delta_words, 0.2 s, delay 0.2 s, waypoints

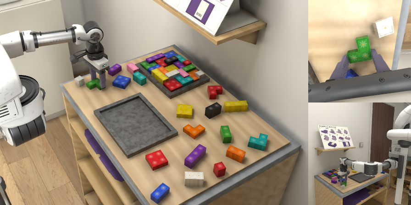R -222 916 1190, -1 100 0, -65 0 76, 54. Base. Camera 953, 0 65 76, 100 0 0

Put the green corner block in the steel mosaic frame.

R right 3 up 23 near 11 cw 11 close 11 B500500500
